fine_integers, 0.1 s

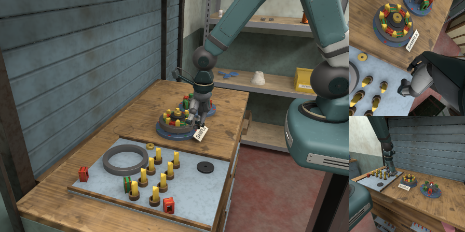R 441 64 113, 15 58 -80, -23 -77 -59, 16, tips 17 25 107, 17 69 108, 6 43 75. Base. Camera 270 846 571, 25 -85 -46, -95 -30 3
44054,6448,11272,-24809,3580,-875,1606,1704,2492,10662,1725,6857,10767,635,4339,7464,0,0,0

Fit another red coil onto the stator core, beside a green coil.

43806,13162,11273,-25002,479,29,1621,1728,2496,10644,1692,6893,10785,637,4341,7476,8,1,2
